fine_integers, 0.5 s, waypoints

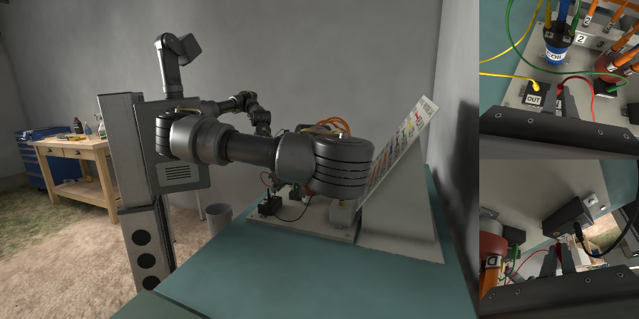R 358 -80 892, -25 66 -71, -94 -35 0, 10. L 500 119 894, 55 -45 -71, -64 -77 0, 10. Base. Camera 140 -895 1237, 12 96 -26, 98 -15 -9
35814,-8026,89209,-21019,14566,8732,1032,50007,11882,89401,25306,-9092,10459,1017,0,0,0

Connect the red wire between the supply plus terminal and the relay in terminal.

35799,-8046,87368,-21047,14567,8728,35,50087,11839,87612,25305,-9092,10460,17,9,0,-1
